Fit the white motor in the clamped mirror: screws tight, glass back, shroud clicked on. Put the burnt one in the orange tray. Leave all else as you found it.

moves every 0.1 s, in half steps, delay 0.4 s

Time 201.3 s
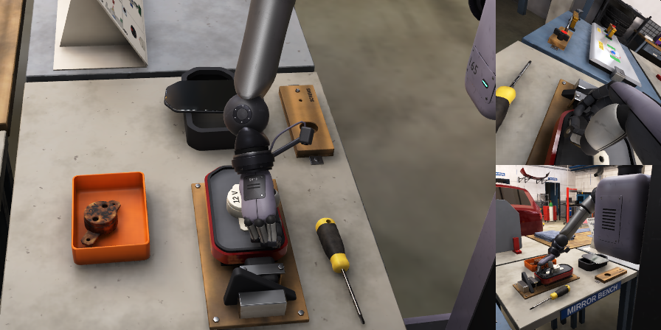C542 R523729465533594490486495401000t515532590i516547591m505537562r492534555e530635537

R494498501500520500500
R494500501500520500500
R492500502500522500500
R492498502500524500500
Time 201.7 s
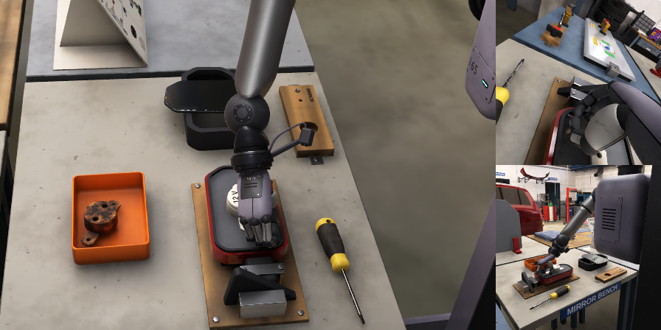C542 R521729465533594488479495402000t515532590i516547591m505537562r492534555e530635539

R493498503502526501500
R495498504502524501500
R495498504500524500500
R495498504500522500500
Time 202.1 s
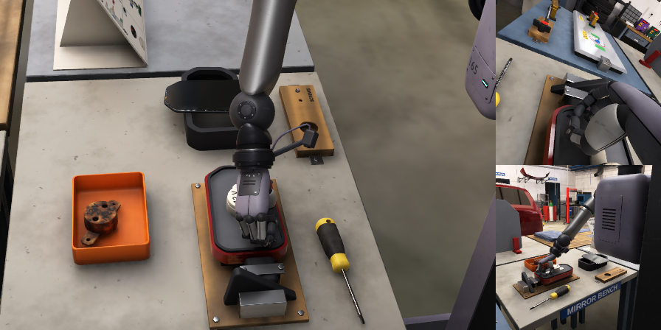C542 R520729466531594485468495406000t515532590i516547591m505537562r492534555e530635541

R495500504500520500500
R494500506500518500500
R495500504500516500500
R495498504500512500500
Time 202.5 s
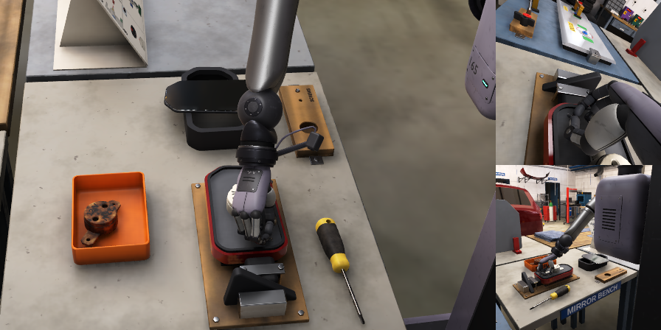C542 R518729466529594481454496411000t515532590i516547591m505537562r492534555e530636545

hold
hold
hold
hold
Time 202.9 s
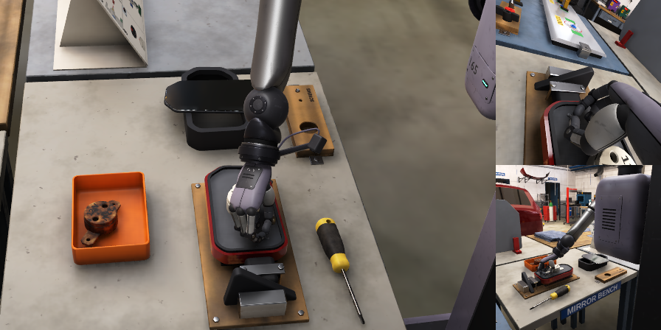C542 R517729467526594477445496417000t515532590i516547591m505537562r492534555e531638548

hold
R501496498497504498500t500491500i499508500
R501492498494508491500
R501494498488512485500i499507500
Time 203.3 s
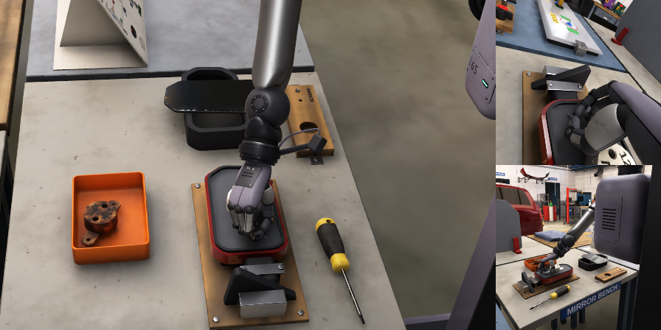C542 R517729468526594477442496418000t515532590i516547591m505537562r492534555e531638549

R498496499485512482500
R500498500488510485500
hold
hold
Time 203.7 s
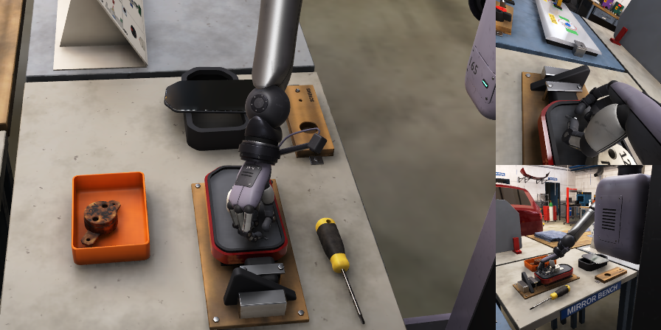C542 R517729468527593475441495420006t515526590i515553591m505537562r492534555e531639550

R501500498
R501500498
hold
hold
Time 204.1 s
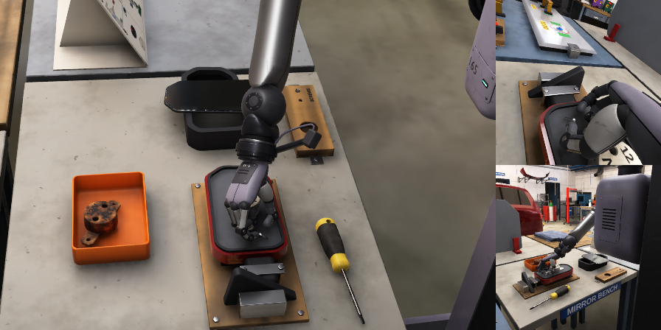C542 R517728467533588467436495424010t515524590i515556592m505537562r492534555e532642553

R502500497500492500500
R500504496500478500500
R500506496501470498500
R499508497501470498500
R501508498501480498500
R501508498
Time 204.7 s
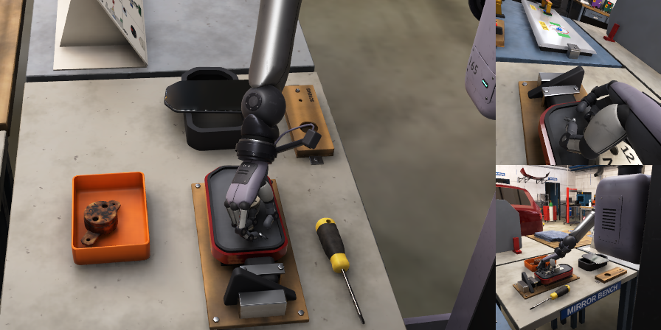C542 R517728467533588467436495423010t515523590i515556592m505537562r492534555e532642553

R501508498
R503508499
R501506498
R501498498
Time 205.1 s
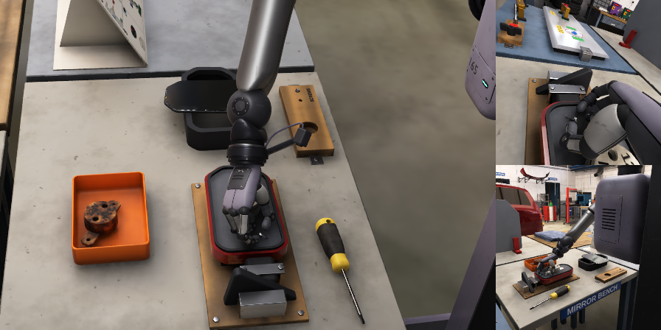C542 R517730467539588473449496414010t515523590i515556592m505537562r492534555e531640547

Rt499500501
hold
Rt499500501
hold
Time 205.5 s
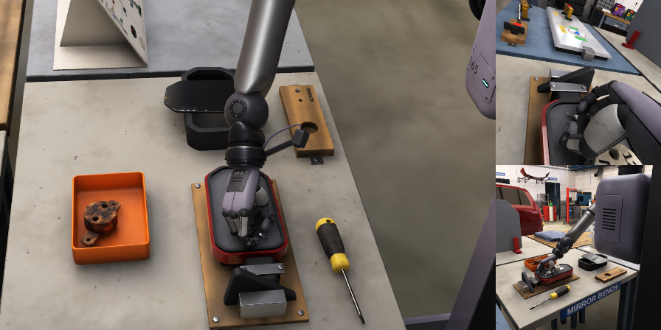C542 R517731467539588473450496413010t515524590i515555591m505537562r492534555e530641547

hold
Rt499505500i500495500
Rt500505500
Ri500495500
Ri501495500
Ri501495500
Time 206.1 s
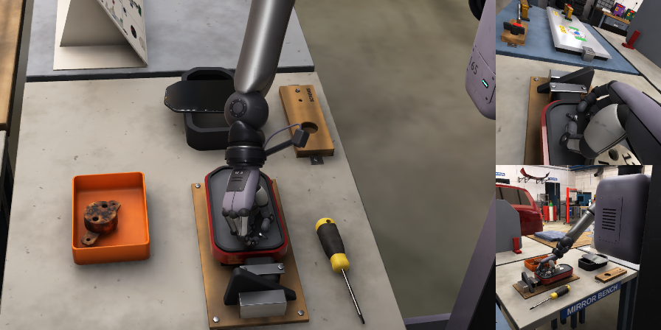C542 R517730467539588473450496413010t515524591i515555591m505537562r492534555e530641547

Rt500501500i501495500
Rt500503500i501495500
Rt500500499i500499499
R503502499t500502498i500498498m500500497r500500498
